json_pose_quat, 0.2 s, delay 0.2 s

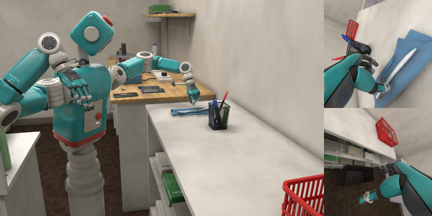R 289 -211 194, 0 0 -100, 100 0 0, 63, tips 10 -8 81, 14 69 82, 3 70 83, -8 70 80, -19 69 68. L 314 379 42, 11 10 -99, -69 73 0, 15, tips 11 -14 72, 11 -48 72, 4 -29 49, -7 -27 43, -14 -26 39. Camera 847 -656 409, -53 79 -32, 83 56 0
{"right": {"position": [0.289, -0.211, 0.194], "rotation": [0.002, -0.707, -0.707, 0.001], "gripper": 0.063, "thumb": [0.010, -0.008, 0.081], "index": [0.014, 0.069, 0.082], "middle": [0.003, 0.070, 0.083], "ring": [-0.008, 0.070, 0.080], "little": [-0.019, 0.069, 0.068]}, "left": {"position": [0.314, 0.379, 0.042], "rotation": [0.070, -0.368, 0.927, 0.028], "gripper": 0.015, "thumb": [0.011, -0.014, 0.072], "index": [0.011, -0.048, 0.072], "middle": [0.004, -0.029, 0.049], "ring": [-0.007, -0.027, 0.043], "little": [-0.014, -0.026, 0.039]}}

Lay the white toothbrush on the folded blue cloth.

{"right": {"position": [0.288, -0.211, 0.195]}, "left": {"position": [0.262, 0.373, 0.109], "rotation": [0.070, -0.367, 0.927, 0.028], "thumb": [0.010, -0.014, 0.072], "index": [0.010, -0.048, 0.072], "ring": [-0.007, -0.027, 0.044]}}
